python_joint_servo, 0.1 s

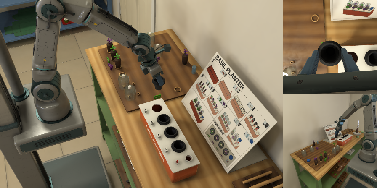R joints 12 10 -5 119 14 34 -30, 518 -108 197, 34 2 -94, 5 -100 0, 47. Torso joints 525. Base. Camera 112 -1039 1174, 23 65 -73, 94 -35 -1
arm.servo_j([0.205, 0.166, -0.090, 2.072, 0.241, 0.589, -0.518])
arm.gripper.move(0.047)
torso.move(0.525)
base.move(0.000, 0.000, 0.000)

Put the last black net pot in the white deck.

arm.servo_j([0.313, 0.171, -0.113, 2.109, 0.317, 0.569, -0.686])
arm.gripper.move(0.042)
